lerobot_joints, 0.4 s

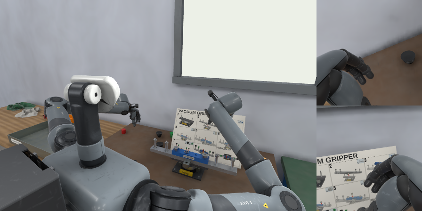R joints 58 57 -28 111 60 -77 83, 652 -120 303, 16 59 -79, 96 -27 0, 38, tips 17 19 123, 26 74 125, 6 74 124, -13 40 67. L joints 87 96 -92 108 71 -51 68, 634 407 165, 7 -11 -99, -91 -40 -2, 52, tips 17 -12 123, 27 -81 125, 6 -81 125, -13 -41 67. Torso joints 589. Base. Camera -158 -370 648, 76 56 -31, 59 -81 -1
{"right_j1.pos": 57.6, "right_j2.pos": 56.8, "right_j3.pos": -28.0, "right_j4.pos": 110.6, "right_j5.pos": 60.3, "right_j6.pos": -76.7, "right_j7.pos": 83.4, "right_grip.pos": 40, "right_thumb_x.pos": 16.7, "right_thumb_y.pos": 19.4, "right_thumb_z.pos": 123.4, "right_index_x.pos": 26.0, "right_index_y.pos": 74.1, "right_index_z.pos": 124.8, "right_middle_x.pos": 5.6, "right_middle_y.pos": 73.7, "right_middle_z.pos": 124.3, "right_ring_x.pos": -13.1, "right_ring_y.pos": 40.4, "right_ring_z.pos": 66.7, "left_j1.pos": 87.5, "left_j2.pos": 95.8, "left_j3.pos": -92.3, "left_j4.pos": 107.7, "left_j5.pos": 71.4, "left_j6.pos": -50.8, "left_j7.pos": 67.8, "left_grip.pos": 54, "left_thumb_x.pos": 16.8, "left_thumb_y.pos": -12.1, "left_thumb_z.pos": 123.5, "left_index_x.pos": 26.6, "left_index_y.pos": -81.0, "left_index_z.pos": 125.0, "left_middle_x.pos": 5.6, "left_middle_y.pos": -80.9, "left_middle_z.pos": 124.7, "left_ring_x.pos": -13.1, "left_ring_y.pos": -40.6, "left_ring_z.pos": 66.9, "t1.pos": 588.7, "forward.pos": 0.0, "left.pos": 0.0, "turn_left.pos": 0.0}

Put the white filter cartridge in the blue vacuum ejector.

{"right_j1.pos": 57.7, "right_j2.pos": 56.7, "right_j3.pos": -28.0, "right_j4.pos": 110.6, "right_j5.pos": 60.3, "right_j6.pos": -76.8, "right_j7.pos": 83.4, "right_grip.pos": 40, "right_thumb_x.pos": 16.8, "right_thumb_y.pos": 18.9, "right_thumb_z.pos": 123.4, "right_index_x.pos": 25.9, "right_index_y.pos": 73.9, "right_index_z.pos": 124.7, "right_middle_x.pos": 5.6, "right_middle_y.pos": 73.8, "right_middle_z.pos": 124.3, "right_ring_x.pos": -13.2, "right_ring_y.pos": 40.4, "right_ring_z.pos": 66.2, "left_j1.pos": 86.4, "left_j2.pos": 93.1, "left_j3.pos": -97.1, "left_j4.pos": 94.6, "left_j5.pos": 71.5, "left_j6.pos": -49.7, "left_j7.pos": 65.9, "left_grip.pos": 55, "left_thumb_x.pos": 16.9, "left_thumb_y.pos": -11.5, "left_thumb_z.pos": 123.4, "left_index_x.pos": 26.2, "left_index_y.pos": -80.6, "left_index_z.pos": 124.2, "left_middle_x.pos": 5.6, "left_middle_y.pos": -80.8, "left_middle_z.pos": 124.4, "left_ring_x.pos": -13.2, "left_ring_y.pos": -40.6, "left_ring_z.pos": 66.6, "t1.pos": 588.2, "forward.pos": 0.0, "left.pos": 0.0, "turn_left.pos": 0.0}
